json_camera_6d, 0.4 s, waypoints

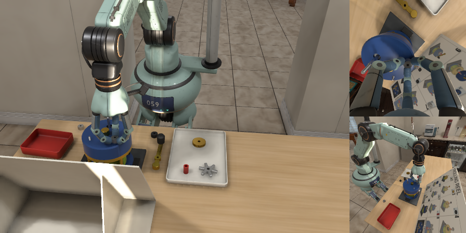R -155 53 833, -2 82 57, 2 57 -82, 15, tips 0 -15 146, 13 9 146, -14 7 146. Base. Camera 661, 0 -82 -57
{"arm": {"position": [-0.155, 0.053, 0.833], "rotation": [1.000, 0.000, 0.026, 0.021, 0.566, -0.824], "gripper": 0.015, "thumb": [0.000, -0.015, 0.146], "index": [0.013, 0.009, 0.146], "middle": [-0.014, 0.007, 0.146]}, "base": [0.000, 0.000, 0.000]}

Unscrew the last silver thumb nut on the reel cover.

{"arm": {"position": [-0.155, 0.052, 0.832], "rotation": [0.547, -0.473, 0.690, 0.837, 0.322, -0.442], "gripper": 0.001, "thumb": [0.000, -0.005, 0.141], "index": [0.002, -0.001, 0.139], "middle": [0.000, 0.000, 0.138]}, "base": [-0.001, 0.000, 0.000]}
